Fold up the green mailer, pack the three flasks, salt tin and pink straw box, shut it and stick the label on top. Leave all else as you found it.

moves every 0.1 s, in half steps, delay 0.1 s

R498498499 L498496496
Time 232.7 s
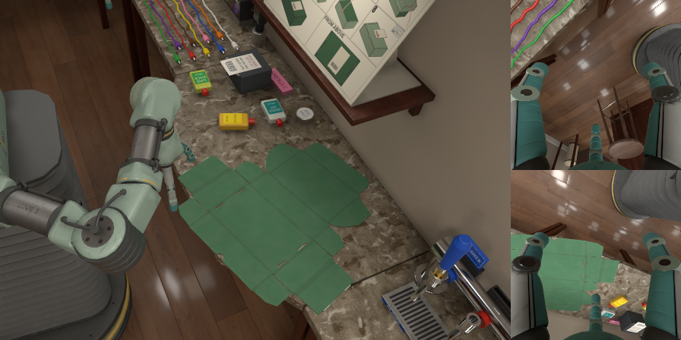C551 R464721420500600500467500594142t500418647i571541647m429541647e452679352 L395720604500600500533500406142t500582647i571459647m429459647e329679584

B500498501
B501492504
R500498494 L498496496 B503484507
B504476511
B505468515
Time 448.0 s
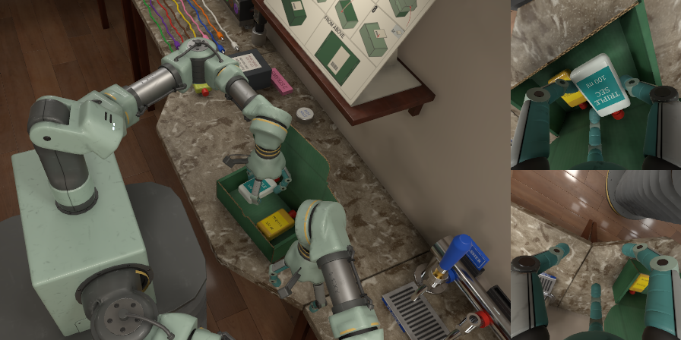C551 R540737364501600501460500592087t500448647i545526647m456526647e550693296 L521752436500600500441500581062t500547647i529481645m471481645e477694491

L500562500500498500500
L497552500
L497544500
L497534500
L497526500
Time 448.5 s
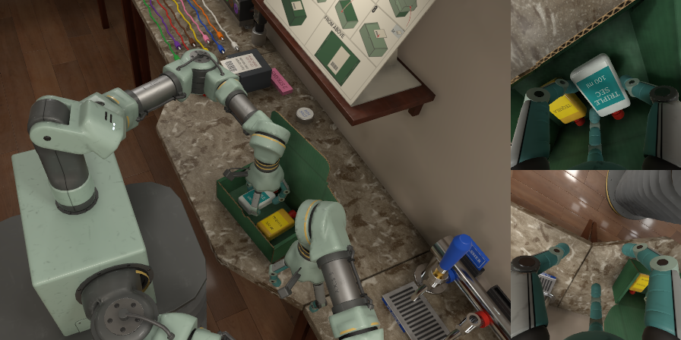C551 R540737364501600501460500592087t500448647i545526647m456526647e550693296 L522764436500600500440500580062t500547647i529481645m471481645e477703490

L498514499
hold
hold
hold
Li499513498
hold
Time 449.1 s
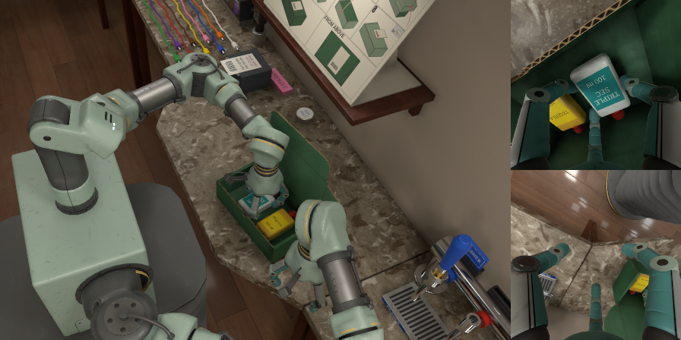C551 R540737364501600501460500592087t500448647i545526647m456526647e550693296 L522767436500600500440500580062t500547647i529481645m471481645e477705490

Lt500490499i498505499m503505499
Lt500499500i500499500m500500501
Lt500501500i501499500m498499500
Lt500502500i503499500m497499500
Lt500503500i504499500m496499500
Lt500507500i512495501m488495501
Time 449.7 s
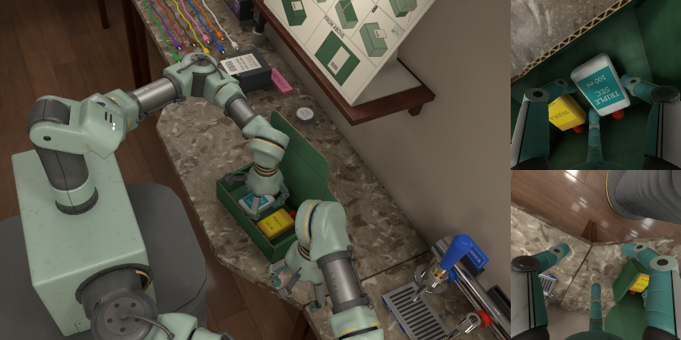C551 R540737364501600501460500592087t500448647i545526647m456526647e550693296 L522767436500600500440500580067t500550647i530479645m469479646e477705490

Lt500509500i514494501m486494501
Lt500504500i512495501m489496501
Lt500499500m494498500
Lt500496500
L497484500i502500500m498500500
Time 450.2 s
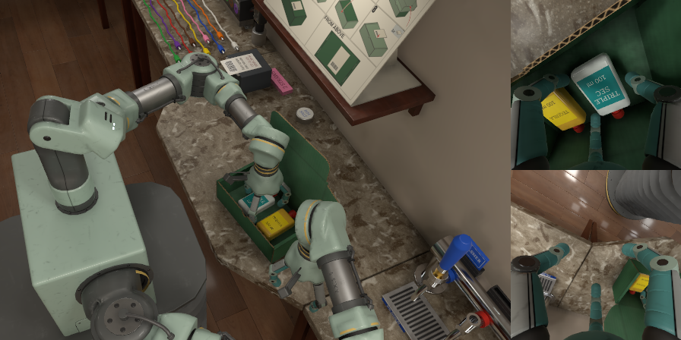C551 R540737364501600500460500592087t500448647i545526647m456526647e550693296 L522767436500600500440500580090t500556647i544473647m456474647e477705490

L497456500
L492428504500504500500
L484406510500510500500
L465406523501520498500
L442420540501532498500
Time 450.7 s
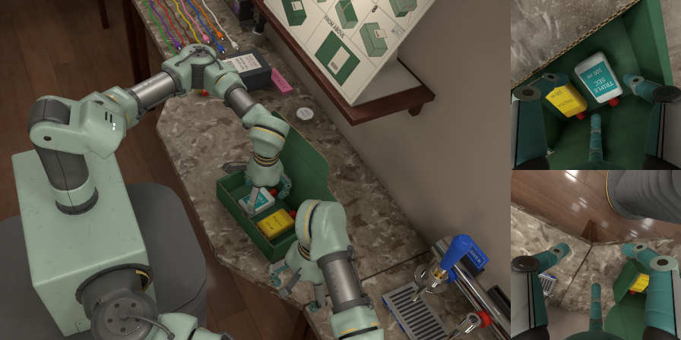C551 R540737364501600501460500592087t500448647i545526647m456526647e550693296 L520756437500600500443500582090t500554647i546474646m454474647e476699491

L425440555503540500500
L416456563503546500500
L416466568503548500500
L421472575502550501500
L428478583502550501500
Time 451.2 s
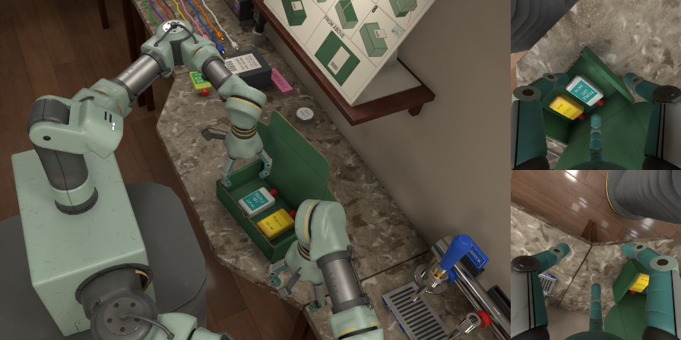C551 R540737364501600501460500592087t500448647i545526647m456526647e550693296 L506745448501600501468499595090t500554647i546474646m454474647e463689500

L434486591502550501500
L440492599502550501500
L448498608502550501500
L453502615502550501500e394488520
L458506619502550501500
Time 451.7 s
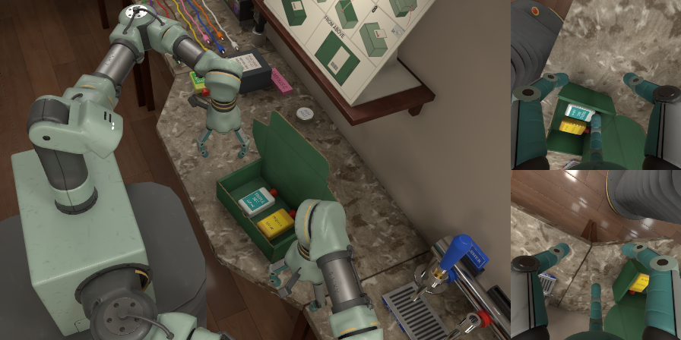C551 R540737364501600501460500592087t500448647i545526647m456526647e550693296 L494743468501600501502499600090t500554647i546474646m454474647e440686509

L461508621502550501500
L461510624500550503500
L462512625500550503500
L462512625500550500500
L462512625500550500500
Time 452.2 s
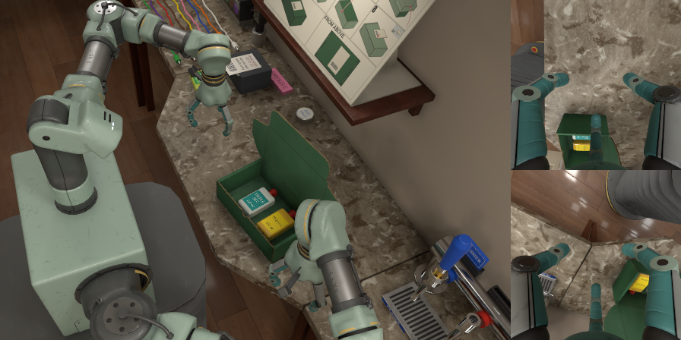C551 R540737365501600500460500592087t500448647i545526647m456526647e550693296 L487746492500600501536499593090t500554647i546474646m454474647e420686511

L464512627500550500500
L464510627502552501500
L465512628502552501500
L465512628503552500500
R500498497 L465512628502550501500
